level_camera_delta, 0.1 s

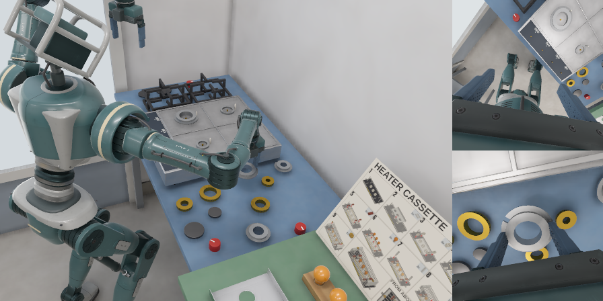R 125 971 1125, 0 100 0, 89 0 46, 71. L -305 604 1351, 0 100 0, 85 0 -53, 110. Base. Camera 1066, 3 62 78, 100 -6 0

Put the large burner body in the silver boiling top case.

R501481518500531500491 L500500500
